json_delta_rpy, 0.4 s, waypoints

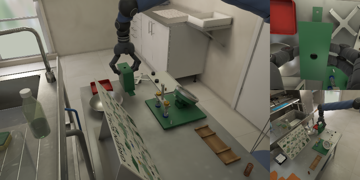R 907 -525 131, 0 0 -100, -100 0 0, 52, tips 0 -39 168, 15 35 163, -15 35 164. Base. Camera 1149 414 650, -25 -79 -55, -95 32 -3

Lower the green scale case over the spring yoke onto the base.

{"arm": {"position": {"x": -25.8, "y": 61.0, "z": 65.4}, "rotation": {"roll": 0.0, "pitch": 0.2, "yaw": 0.0}, "grip": 0.24, "thumb": {"thumb_x": 0.0, "thumb_y": 15.8, "thumb_z": -6.1}, "index": {"index_x": 0.0, "index_y": -9.9, "index_z": -2.4}, "middle": {"middle_x": 0.0, "middle_y": -10.3, "middle_z": -4.1}}}
